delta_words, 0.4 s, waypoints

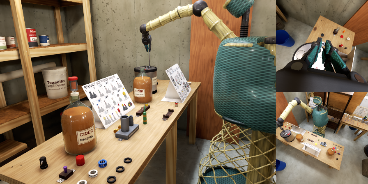R 97 145 2024, 17 78 60, 96 0 -27, 12. Base. Camera 564, -1 27 96, 100 4 0

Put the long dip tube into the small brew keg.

R down 90 tipaway 0 close 12
